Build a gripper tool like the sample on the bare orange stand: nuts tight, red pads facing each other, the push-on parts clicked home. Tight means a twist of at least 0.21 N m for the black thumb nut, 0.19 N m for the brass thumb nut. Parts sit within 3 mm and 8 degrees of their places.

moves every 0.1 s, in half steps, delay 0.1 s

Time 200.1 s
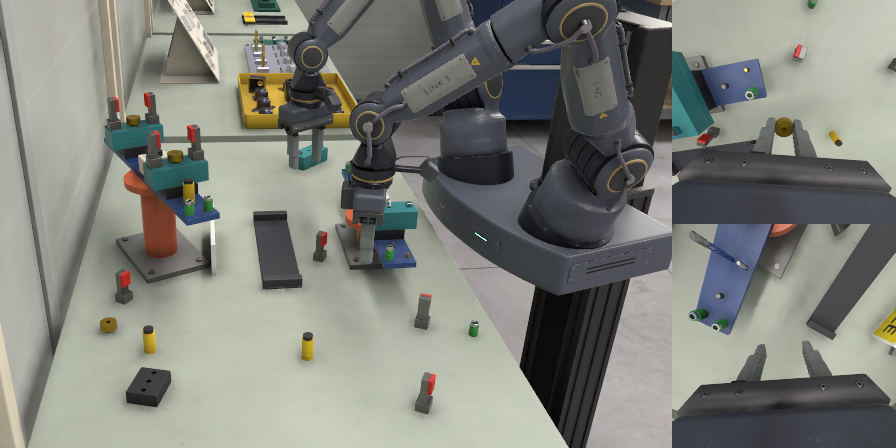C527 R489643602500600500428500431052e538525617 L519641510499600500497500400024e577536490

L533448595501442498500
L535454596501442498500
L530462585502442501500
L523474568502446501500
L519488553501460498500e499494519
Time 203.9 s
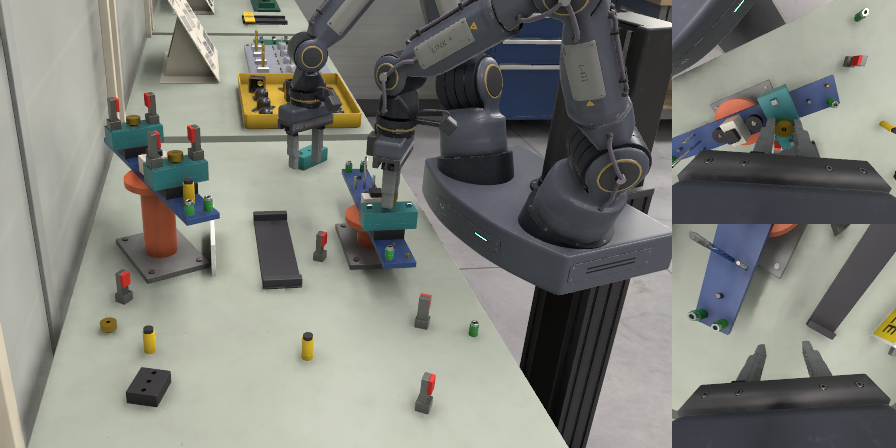C527 R489643602500600500428500431052e538525617 L529635541500600500461500408024e578530501

L502500501500614500500
L502500501500614500500
L502500501500614500500
L502500501500614500500
L502500501500612500500
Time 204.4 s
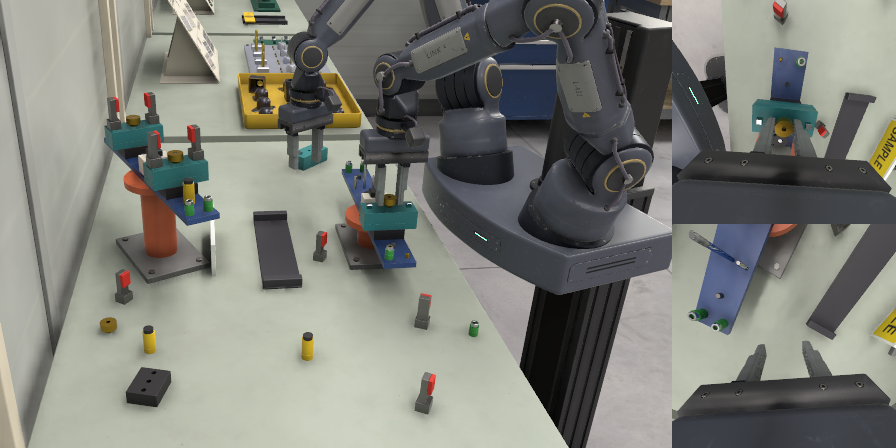C527 R489643602500600500428500431052e538525616 L529635541500600500400500491024e575536493

L502500501500612500500e483532468
L503500502500616500500
L503500502500614500500
L503500502500614500500
L503500502500614500500
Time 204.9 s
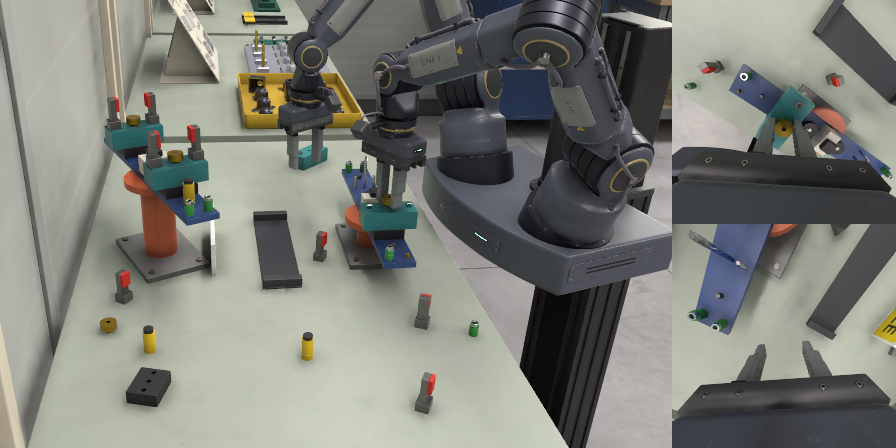C527 R489643602500600500428500431052e538525617 L529635541500600500444500583024e572543485

L503500502500612500500e483538473
L504500501500612500500
L503500500500604500500
L503500500498564499500
L503500500500524500500
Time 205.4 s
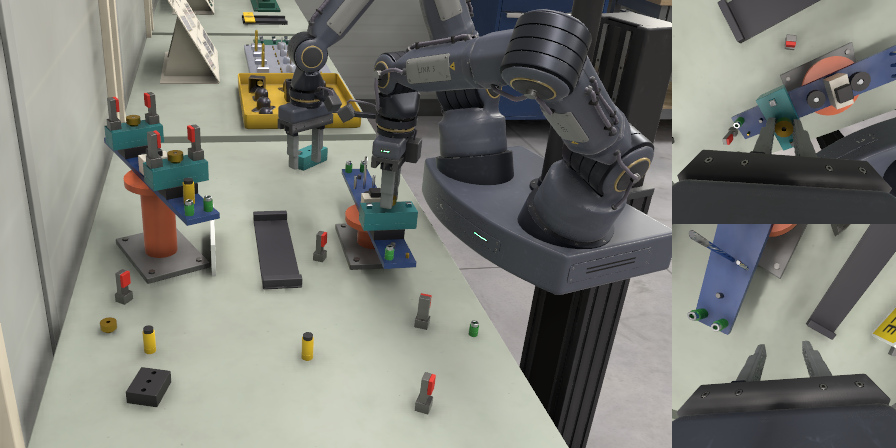C527 R489643602500600500428500431052e538525617 L529635541500600500539500592024e568552478

L503500500500504500500
hold
L503502500500500500510
L503502500500500500509
hold
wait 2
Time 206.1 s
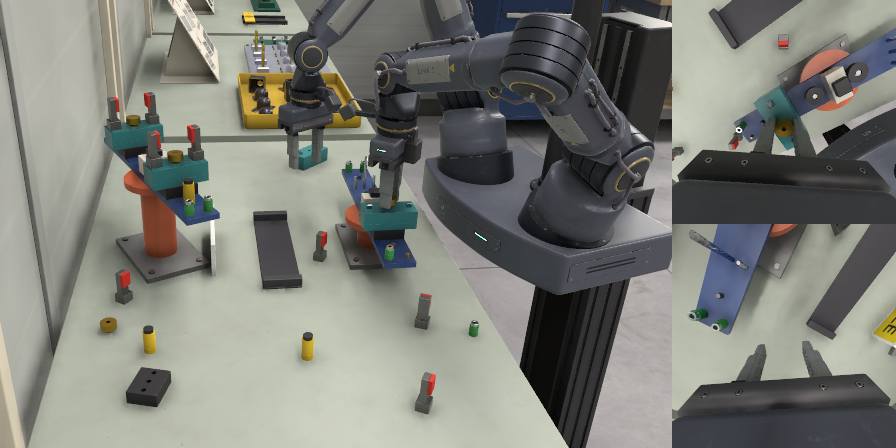C527 R489643602500600500428500431052e538525617 L529635541500600500543500590028e568553477

L502498501
L502498501500492500500
L502498501500452500500
L503498500500410500500
L502498501500390500500e510470520
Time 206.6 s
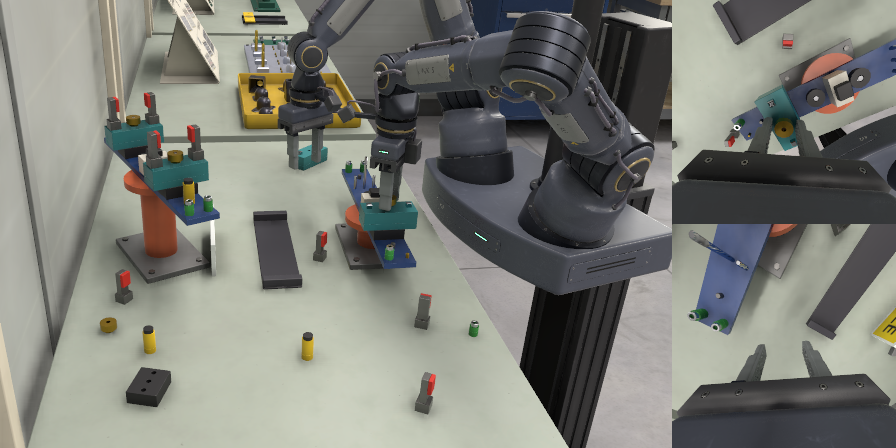C527 R489643602500600500428500431052e538525617 L529635541500600500529500596033e568551478

L502498501500386500500
L502498501500386500500
L503498500500388500500
L503498500500388500500
L503498500500388500500e511478525
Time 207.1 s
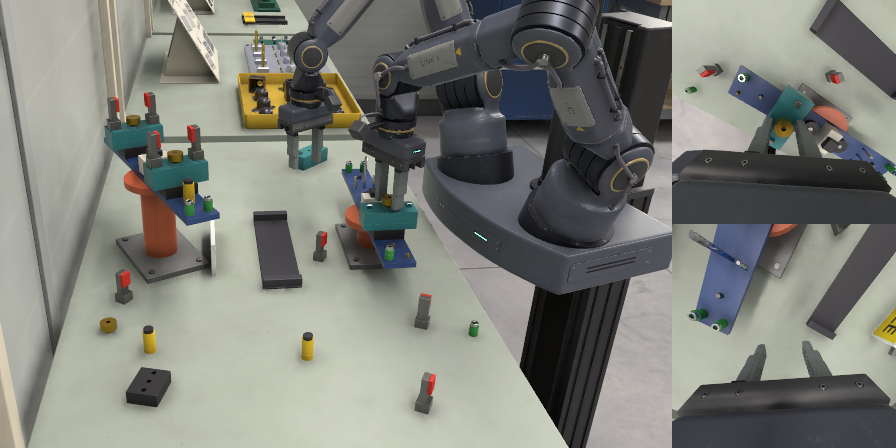C527 R489643602500600500428500431052e537524616 L529635541500600500431500572033e572542485

L502500501500388500500
L502500501500386500500
L503498500500386500500
L503498500500386500500
L503498500500386500500
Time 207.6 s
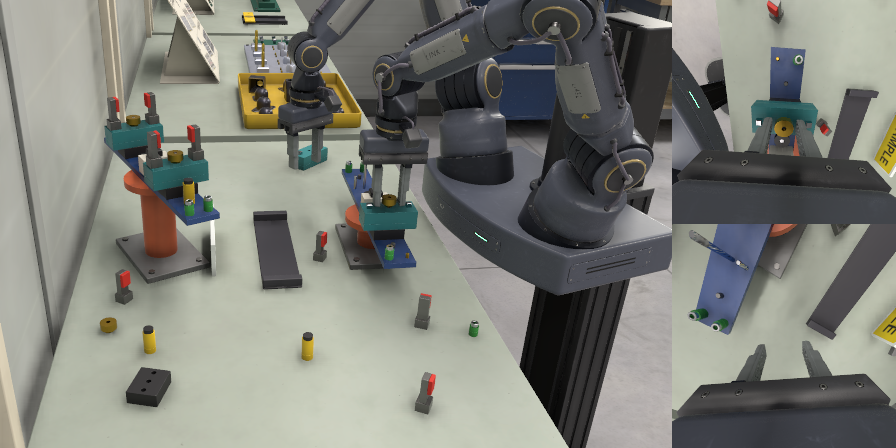C527 R489643602500600500428500431052e538525617 L529635541500600500403500475033e575536493

L502498501500388500500e507484525
L502498501500388500500
L503500500500384500500
L503500500500386500500
L503498500500386500500
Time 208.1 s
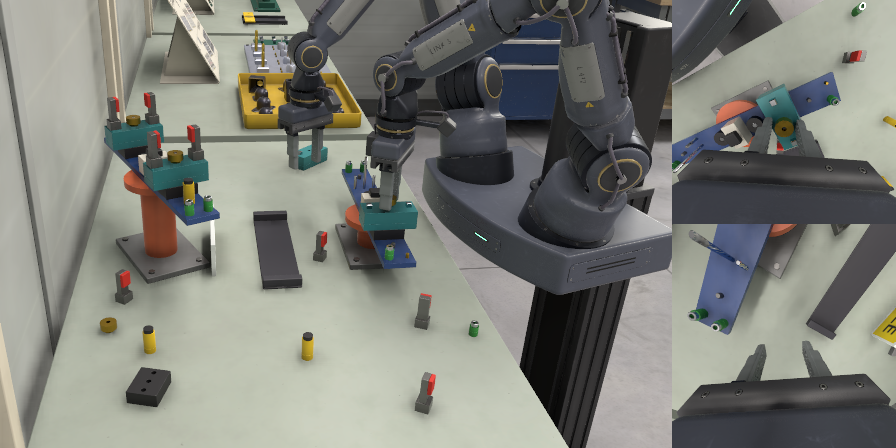C527 R489643602500600500428500431052e538525616 L529635541500600500476500403033e578530501

L502498501500388500500
L502498501500388500500
L503498500500384500500
L503498500500394500466e505492523
L503500500500434500500
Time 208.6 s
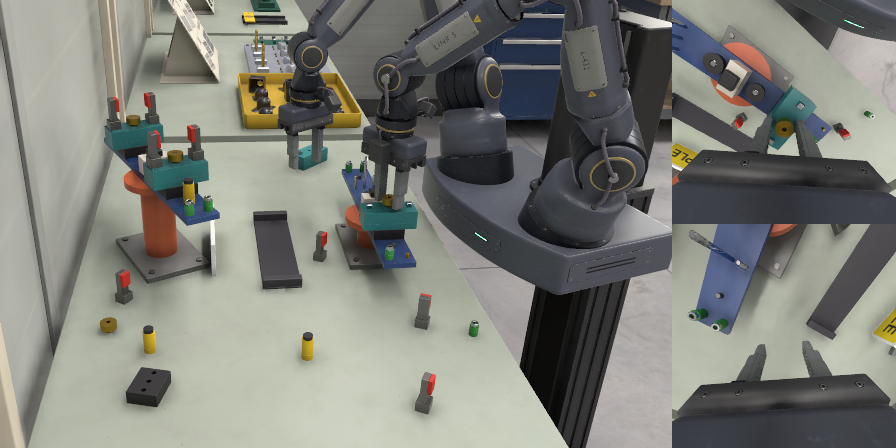C527 R489643602500600500428500431052e538525616 L529635541500600500574500433033e580527509

hold
hold
hold
hold
L502498501499508502500
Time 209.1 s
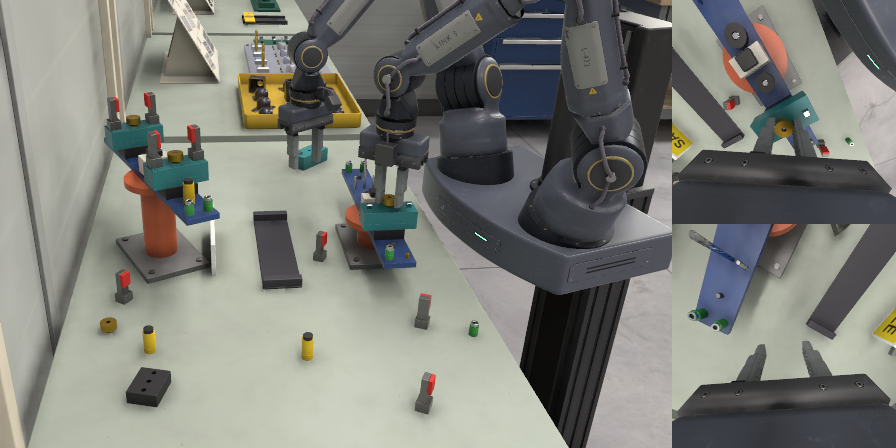C527 R489643602500600500428500431052e538525616 L529635541500600500590500457024e581526511

L502498501499546502500
L502498501500588500500
L502498501500610500500
L502498501500612500500
L502498501500610500500
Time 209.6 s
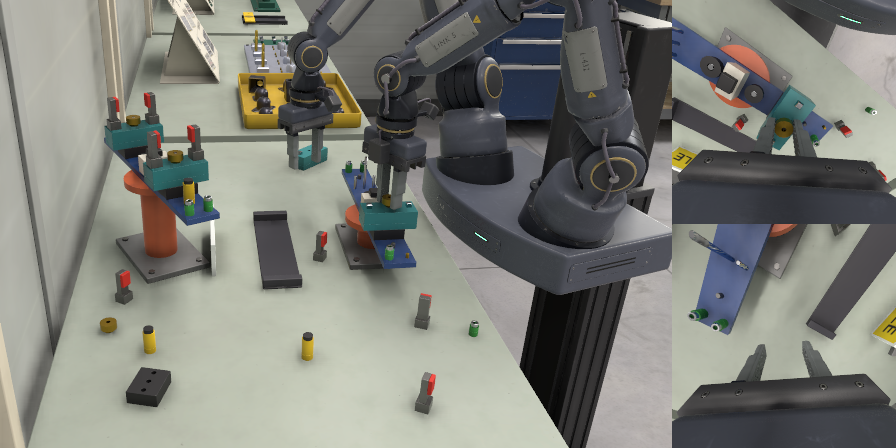C527 R489643602500600500428500431052e538525617 L529635541500600500554500416024e580527507

L502498501500612500500
L502498501500614500500e487520464
L502498501500612500500
L502498501500610500500
L502498501500612500500
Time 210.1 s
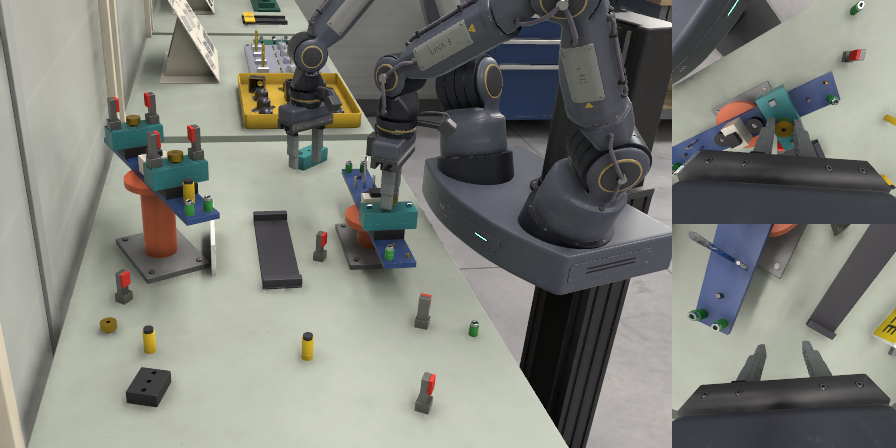C527 R489643602500600500428500431052e538525617 L529635541500600500455500411024e577532499

L502498501500610500500
L502498501500612500500
L502498501500612500500
L502498501500612500500
L502498501500610500500e483530468
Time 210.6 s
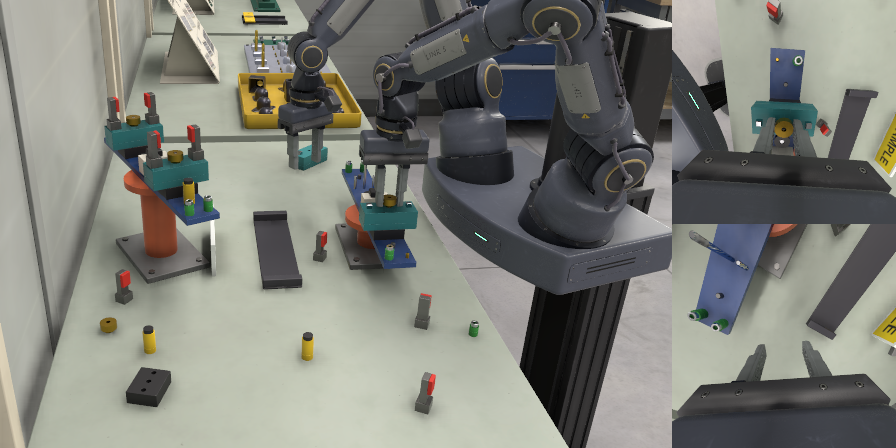C527 R489643602500600500428500431052e538525617 L529635541500600500400500496024e575537491

L502498501500612500500
L502498501500610500500
L503498502500612500500
L503498502500612500500
L503498502500612500500e485536472
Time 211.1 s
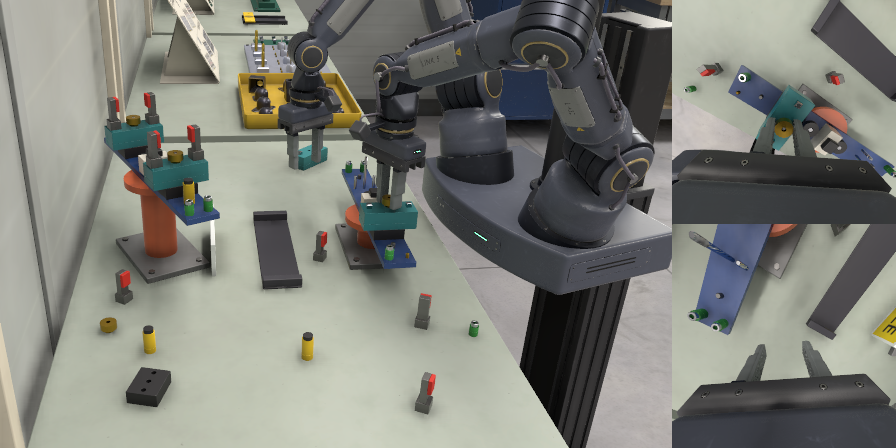C527 R489643602500600500428500431052e538524616 L529635541500600500446500584024e571544484

L503498502500612500500
L503498500500604500500
L503498500500566500500
hold
hold
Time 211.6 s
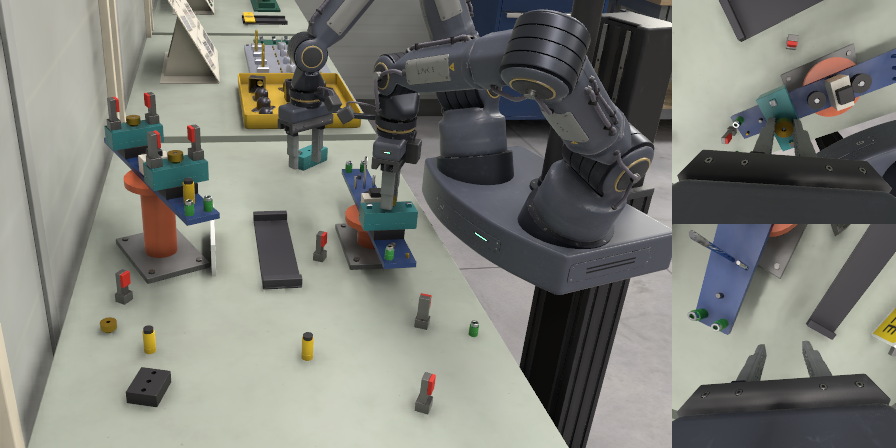C527 R489643602500600500428500431052e538524617 L529635541500600500533500594024e568552478

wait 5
L504498498500500500510
L504498498500500500509
hold
hold
hold
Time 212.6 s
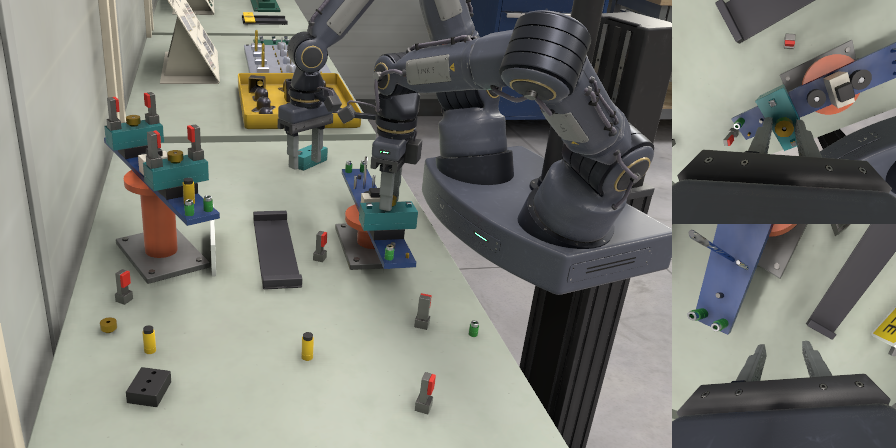C527 R489643602500600500428500431052e538525617 L529635541500600500535500594034e568552478

L502500501
L502500501500476500500
L502500501500432500500
L502498501500398500500e509474519
L503498502500390500500
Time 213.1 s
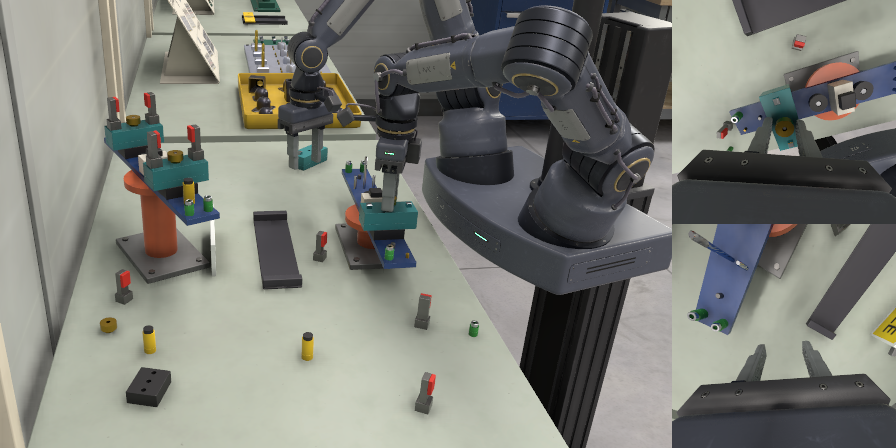C527 R489643602500600500428500431052e538525616 L529636541500600500511500599033e569550479

L502498501500388500500
L503498500500388500500
L503498500500388500500
L503498500500390500500
L502498501500390500500
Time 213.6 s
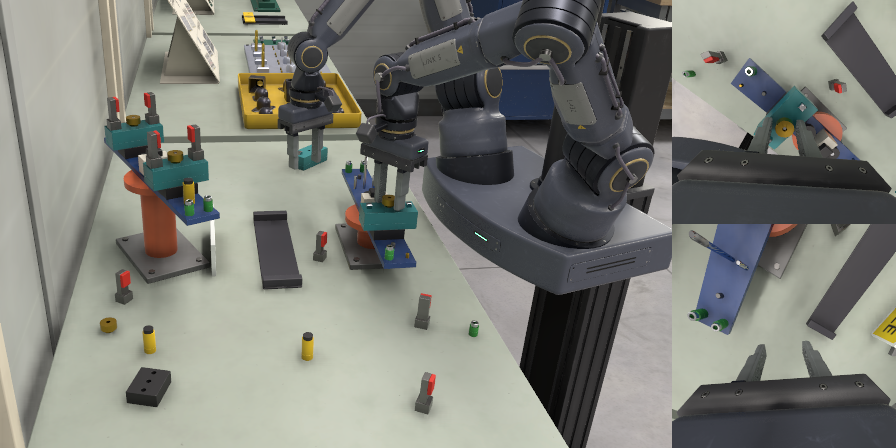C527 R489643602500600500428500431052e538524616 L529636541500600500420500560033e572541486

L502498501500390500500e508480523
L503498500500390500500
L503500500500388500500
L503500500500390500500
L502498501500388500500
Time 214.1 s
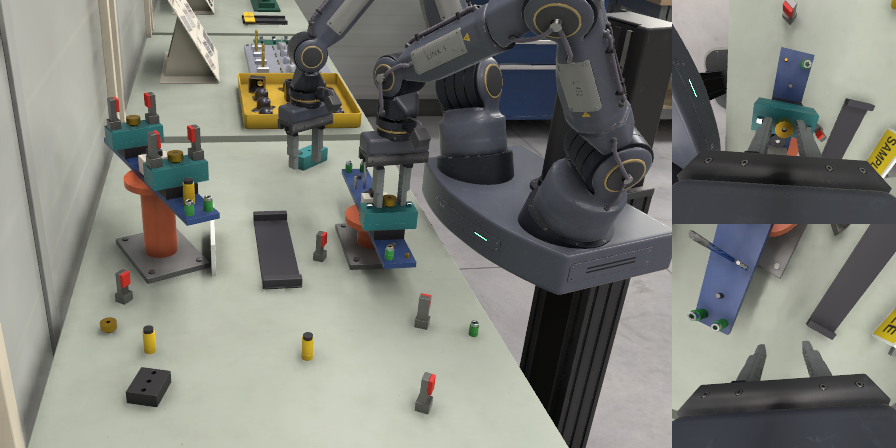C527 R489643602500600500428500431052e537524616 L529636541500600500408500461033e575535494

L502498501500390500500
L503498500500390500500
L503498500500388500500e507488525
L503498500500390500500
L502498501500390500500
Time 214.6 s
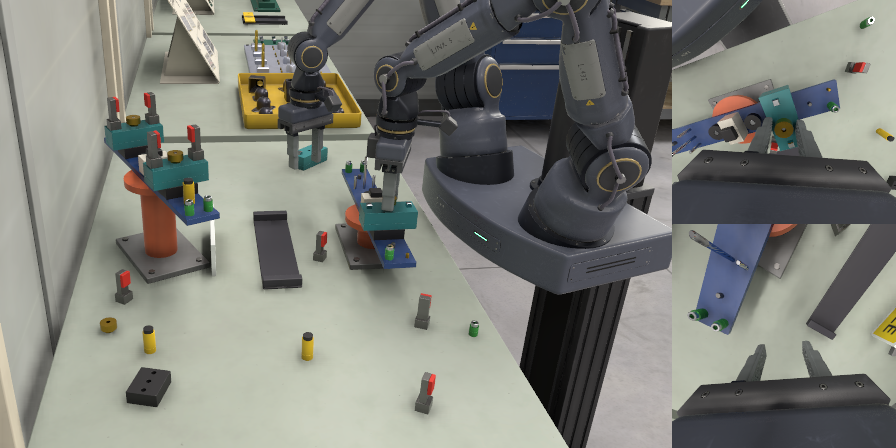C527 R489643602500600500428500431052e537525616 L529635541500600500488500401033e578530501

L502500501500388500500
L503500500500414500466
L503498500500458500500
hold
hold
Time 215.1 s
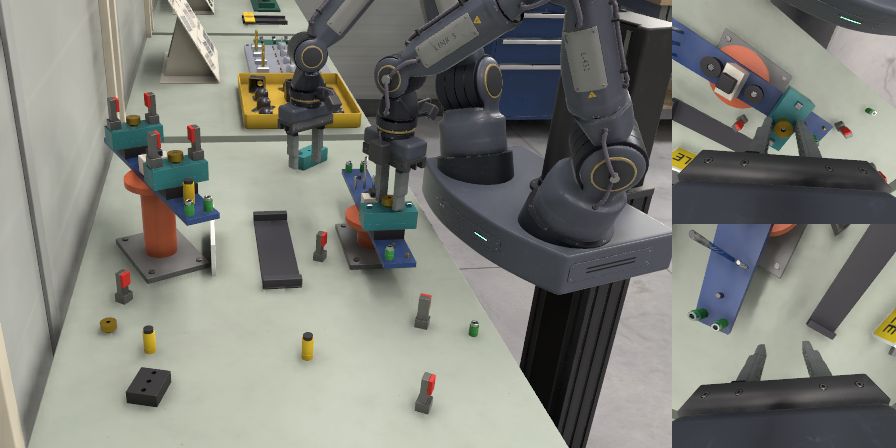C527 R489643602500600500428500431052e538525616 L529635541500600500564500423027e580527508

hold
hold
L501500498499526502500
L501500498499572502500
L501500498500604500500
L501500498500612500500
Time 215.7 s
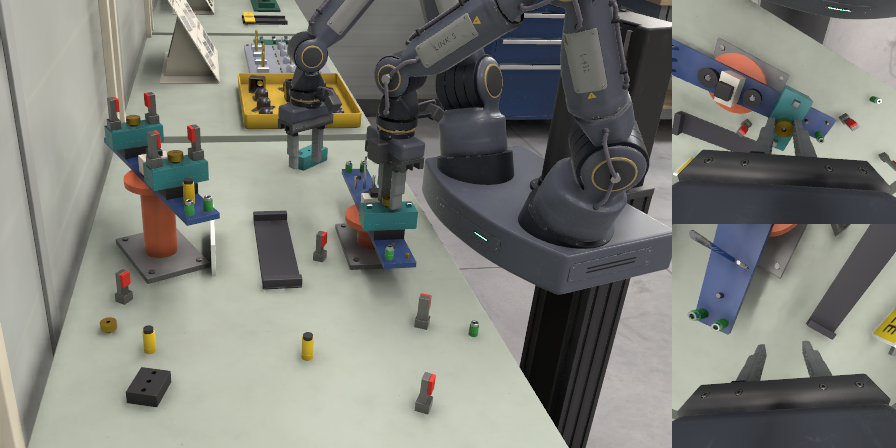C527 R489643603500600500428500431052e538525616 L529635541500600500543500410025e580528506

L503500500500614500500e487518466
L503500500500612500500
L503500500500612500500
L503500500500612500500
L503500500500612500500
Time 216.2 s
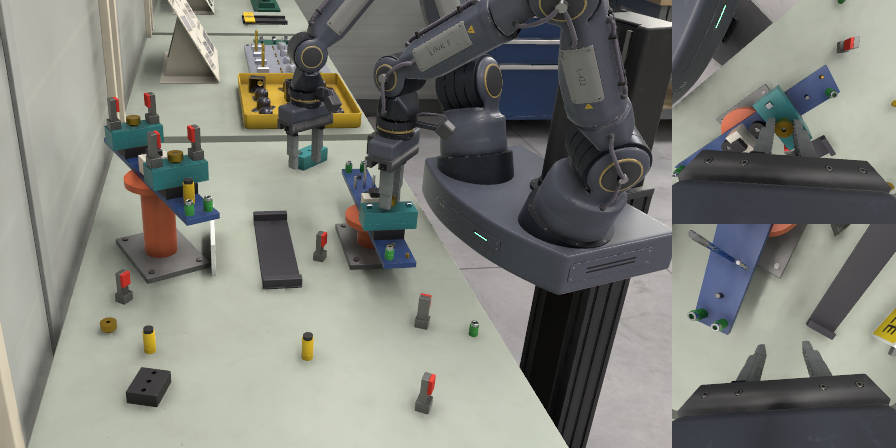C527 R489643602500600500428500431052e537524616 L529635541500600500442500419024e577532498

L502500501500614500500e486526468
L502500501500614500500
L503500500500612500500
L504500501500612500500
L504500501500614500500
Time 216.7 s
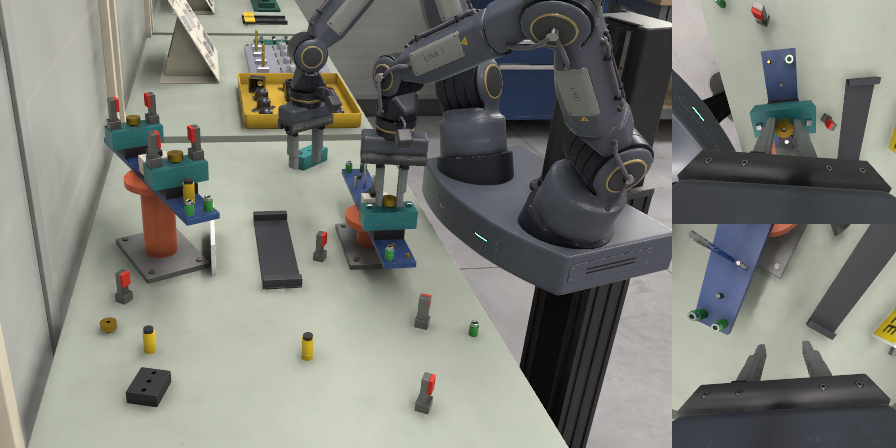C527 R489643602500600500428500431052e538525617 L529636541500600500401500511024e574538490

L504500501500612500500e485530470
L504500501500614500500
L504500501500612500500
L504500501500614500500
L504500501500612500500e485538472
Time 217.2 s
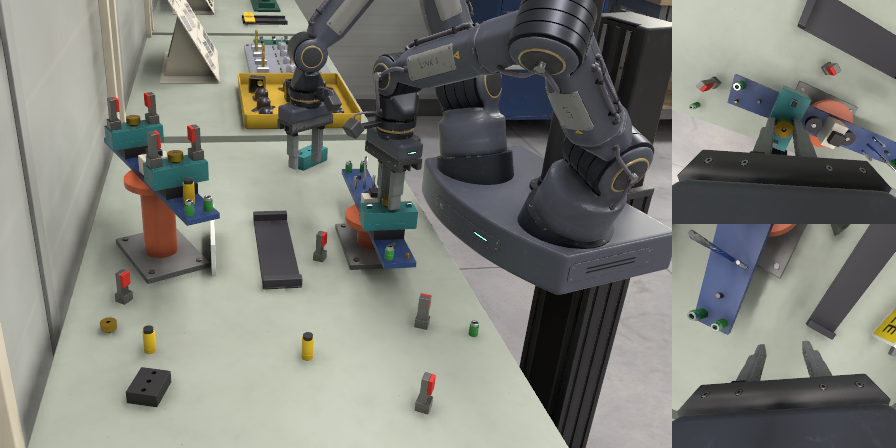C527 R489643602500600500428500431052e538524617 L529636541500600500463500593024e570546482

L506500499500614500500
L506500499500588500500
L506500499500542500500
hold
hold
